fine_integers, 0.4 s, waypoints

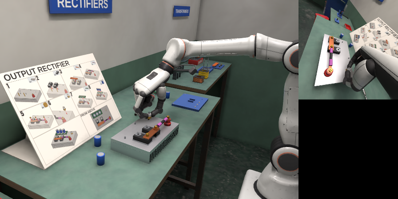R 567 149 54, 0 0 -100, 50 86 0, 2, tips 24 50 155, 25 83 157, 9 64 89, -15 61 79, -31 59 73. Base. Camera 155 950 476, 43 -83 -36, -88 -48 6
56737,14946,5404,-8165,-30330,76,190,2448,5029,15450,2542,8269,15702,891,6429,8920,-1472,6097,7940,-3109,5898,7252,0,0,0

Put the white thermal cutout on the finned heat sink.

56744,14969,5042,-8163,-30329,69,33,2526,5748,15188,2658,7525,15351,893,6438,8922,-1510,6151,7891,-3036,5889,7259,3,11,2
